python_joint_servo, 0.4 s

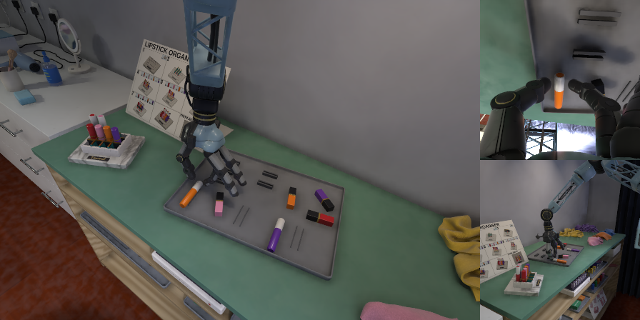R joints 35 63 37 99 129 -50 -64, 672 -105 45, -20 -2 -98, 6 -100 1, 27, tips 0 -27 176, 30 125 157, 0 24 178, -30 124 157. Torso joints 644. Camera 224 -422 581, 70 30 -65, 45 -89 8
arm.servo_j([0.617, 1.104, 0.649, 1.726, 2.255, -0.872, -1.116])
arm.gripper.move(0.027)
arm.move_thumb(0.000, -0.027, 0.176)
arm.move_index(0.030, 0.125, 0.157)
arm.move_middle(0.000, 0.024, 0.178)
arm.move_ring(-0.030, 0.124, 0.157)
torso.move(0.644)

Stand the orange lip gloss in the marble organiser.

arm.servo_j([0.611, 1.120, 0.641, 1.718, 2.245, -0.863, -1.109])
arm.gripper.move(0.028)
arm.move_middle(0.000, 0.025, 0.178)
